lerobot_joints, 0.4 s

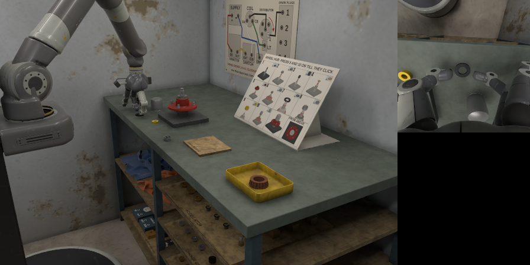R joints -17 38 21 101 -32 52 -53, 525 302 15, 0 0 -100, 6 100 0, 41, tips 0 -35 158, 30 123 159, 0 29 159, -30 121 160. Torso joints 659. Base. Camera -48 -1168 484, 48 80 -35, 85 -52 -1
{"j1.pos": -16.9, "j2.pos": 37.8, "j3.pos": 20.8, "j4.pos": 101.4, "j5.pos": -31.9, "j6.pos": 51.7, "j7.pos": -53.1, "grip.pos": 27, "thumb_x.pos": 0.0, "thumb_y.pos": -35.1, "thumb_z.pos": 158.5, "index_x.pos": 30.3, "index_y.pos": 122.8, "index_z.pos": 158.7, "middle_x.pos": 0.0, "middle_y.pos": 29.5, "middle_z.pos": 159.1, "ring_x.pos": -30.3, "ring_y.pos": 121.0, "ring_z.pos": 160.3, "t1.pos": 659.0, "forward.pos": 0.0, "left.pos": 0.0, "turn_left.pos": 0.0}

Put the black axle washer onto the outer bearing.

{"j1.pos": -17.1, "j2.pos": 38.9, "j3.pos": 20.4, "j4.pos": 101.6, "j5.pos": -32.0, "j6.pos": 50.0, "j7.pos": -52.2, "grip.pos": 28, "thumb_x.pos": 0.0, "thumb_y.pos": -34.2, "thumb_z.pos": 157.6, "index_x.pos": 30.3, "index_y.pos": 125.0, "index_z.pos": 156.2, "middle_x.pos": 0.0, "middle_y.pos": 31.9, "middle_z.pos": 159.6, "ring_x.pos": -30.3, "ring_y.pos": 124.5, "ring_z.pos": 157.1, "t1.pos": 659.0, "forward.pos": 0.0, "left.pos": 0.0, "turn_left.pos": 0.0}
